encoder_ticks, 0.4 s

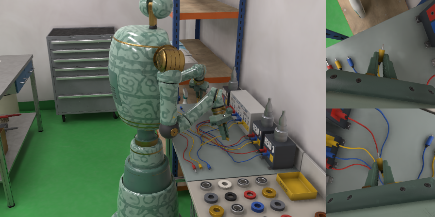R joints -3 4 -13 125 36 -145 129, 328 -262 92, 15 -35 -93, -92 -40 0, 12. L joints 16 16 -17 106 47 -135 107, 441 290 91, 20 32 -93, 67 -73 -11, 12. Torso joints 393. Base. Camera -472 -1634 908, 30 87 -39, 94 -33 0
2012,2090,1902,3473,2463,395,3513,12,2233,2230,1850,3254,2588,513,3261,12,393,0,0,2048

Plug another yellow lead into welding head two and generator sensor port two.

2110,2120,1803,3409,2510,430,3421,0,2305,2285,1768,3209,2615,606,3094,0,393,0,0,2048
